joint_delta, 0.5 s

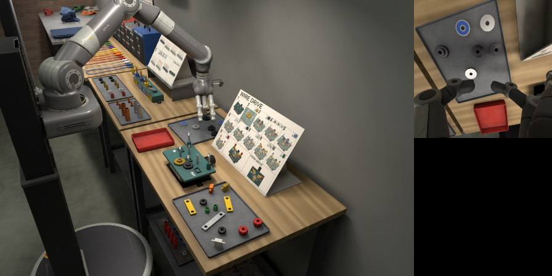R joints -32 55 -36 88 22 59 75, 665 79 122, -1 -2 -100, -30 -95 2, 30, tips 0 -28 158, 30 125 157, 0 25 160, -30 124 157. Torso joints 868. Base. Camera -6 -1231 863, 40 75 -52, 89 -47 1

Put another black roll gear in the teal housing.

R498654518247477586579499t500500500i500500500m500500500r500500500 B500500500
